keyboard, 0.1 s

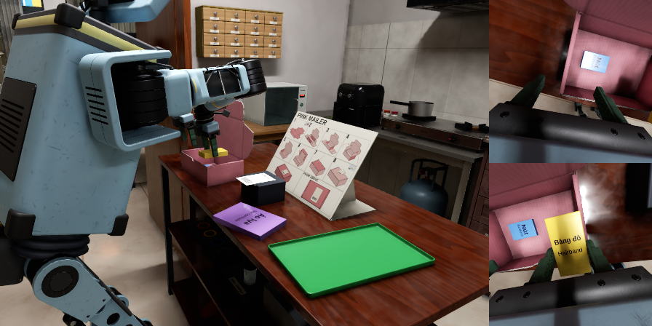R -119 354 1219, 16 98 12, 56 1 -83, 53. L -229 355 1384, 18 98 12, 55 0 -84, 86. Base. Camera 481, 1 31 95, 100 -2 0

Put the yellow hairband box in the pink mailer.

R> d2 f11 w14 x2 L> a5 r1 w3
